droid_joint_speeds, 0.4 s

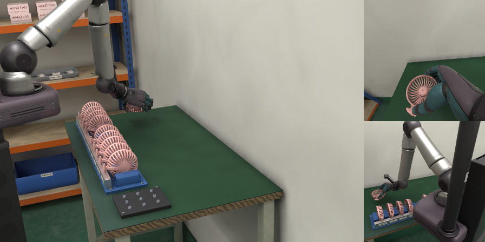R joints 3 57 10 118 -5 -49 52, 562 112 860, 36 62 -70, 85 -53 -3, 87, tips 15 -4 125, 21 99 125, 4 98 125, -12 93 122, -27 91 108. Torso joints 734. Base. Camera -436 -1461 1408, 58 74 -32, 77 -63 -5

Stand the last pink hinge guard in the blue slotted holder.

[-0.19, -0.94, -0.27, 0.15, 0.04, 1.39, -0.35, 0.25, 0.000, 0.000, 0.000, 0.000, 0.000, 0.000, 0.000, 0.000, 0.000, 0.000, 0.000, 0.000, 0.000, 0.000, 0.000, 0.000, 0.000, 0.000, 0.000]
